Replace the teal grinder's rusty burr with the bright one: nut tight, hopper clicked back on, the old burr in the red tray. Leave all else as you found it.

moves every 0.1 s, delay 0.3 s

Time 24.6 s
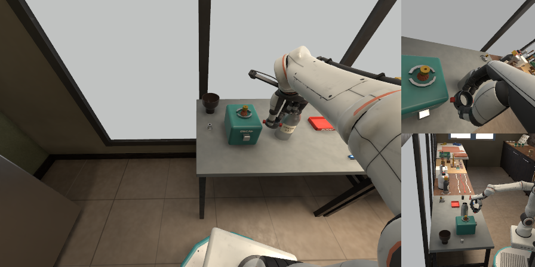C546 R578608374500600500569500572042t521535676i534597678m509599678r485561579l469560572e544532246

R506548491500504499500
R503542495500503499500t504526493
R502537496
R501528498500501499500
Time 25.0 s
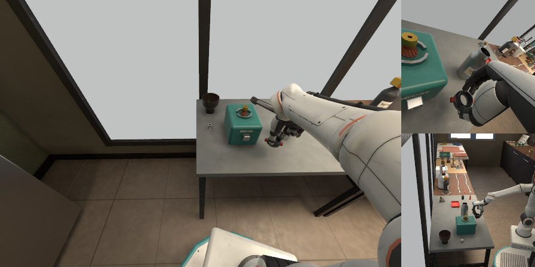C546 R583630368500600500575500566042t521535676i534597678m509599678r485561579l469560572e544532246

R501523498
R500516499
R500510499
R500503499
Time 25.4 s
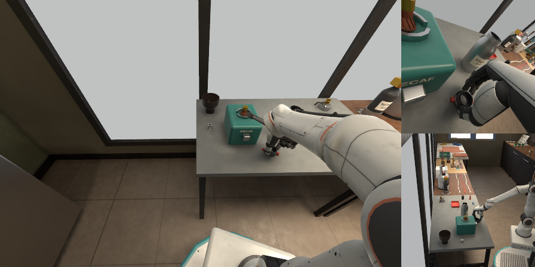C546 R584645367501600499577500564042t522535676i534597678m509599678r485561579l469560572e545532252

R500500499
hold
hold
Rt502513497i499493498m499492497
